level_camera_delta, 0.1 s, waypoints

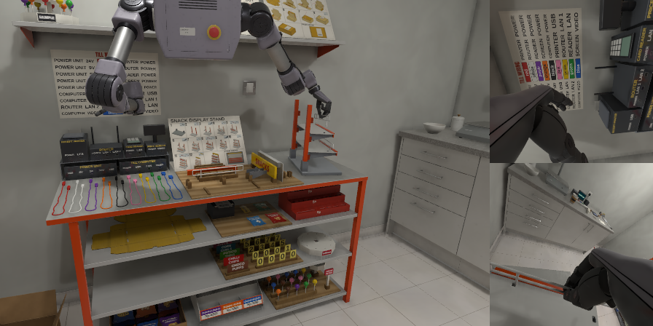R 432 259 1770, -7 100 -4, 98 6 -19, 0, tips 15 41 124, 21 50 125, 5 49 125, -12 42 59, -27 39 54. L -630 201 1414, -86 51 -6, 19 21 -96, 96, tips 15 12 123, 26 -105 124, 5 -106 125, -16 -106 122, -40 -102 103. Base. Camera 555, 1 29 96, 100 -2 0

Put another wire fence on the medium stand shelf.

R499499499500501500500t501507498i500495498m500498499r500499501l500500500 L500499500500500499500 B500500500
